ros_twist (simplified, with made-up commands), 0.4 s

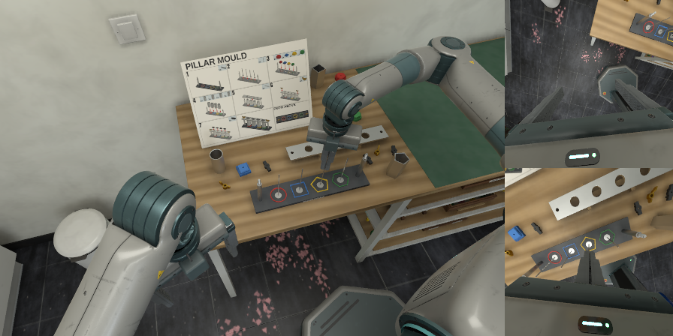R 504 -98 130, 0 0 -100, -81 -59 0, 2. L 402 359 330, 0 0 -100, 0 -100 0, 128. Base. Camera 206 358 897, 46 -31 -83, -61 -79 -5

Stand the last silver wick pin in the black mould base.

right_twist: {linear: {x: 0.001, y: 0.000, z: -0.001}, angular: {x: 0.00, y: 0.00, z: 0.00}}
right_gripper: {position: 0.022}
left_twist: {linear: {x: 0.000, y: 0.000, z: 0.000}, angular: {x: 0.00, y: 0.00, z: 0.00}}
left_gripper: {position: 0.128}
cmd_vel: {linear: {x: 0.000, y: 0.000}, angular: {z: 0.000}}
